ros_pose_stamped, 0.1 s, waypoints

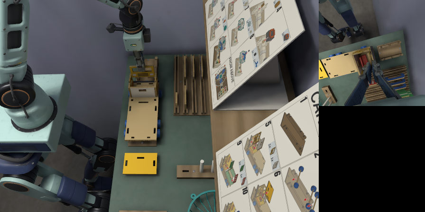R 360 228 149, 2 0 -100, 0 100 0, 5. Base. Camera 515 -562 1024, -8 57 -82, 100 3 -7
pose: {position: {x: 0.3602, y: 0.2277, z: 0.1490}, orientation: {x: 0.001, y: 1.000, z: 0.001, w: 0.012}}
gripper: {position: 0.0046}
base: {forward: 0.0000, left: 0.0000, turn_left: 0.000}

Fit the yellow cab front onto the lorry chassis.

pose: {position: {x: 0.3616, y: 0.2276, z: 0.1456}, orientation: {x: 0.002, y: 1.000, z: 0.003, w: 0.003}}
gripper: {position: 0.0033}
base: {forward: 0.0002, left: 0.0003, turn_left: 0.000}
